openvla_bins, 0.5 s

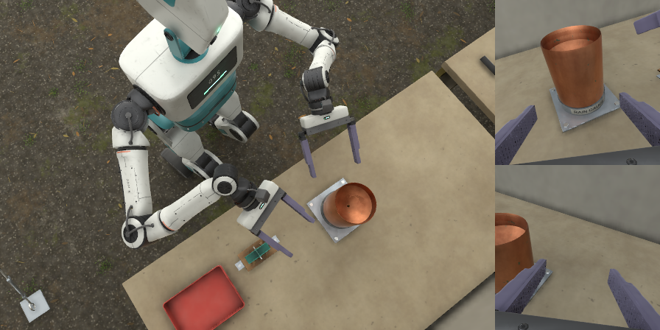R 135 187 897, 72 59 35, -57 80 -18, 96. L 259 3 999, 28 92 27, -95 30 -5, 128. Base. Camera 1927, 0 -24 -97

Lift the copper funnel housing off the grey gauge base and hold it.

114 124 155 143 122 188 191 142 154 74 155 117 140 255 128 128 128
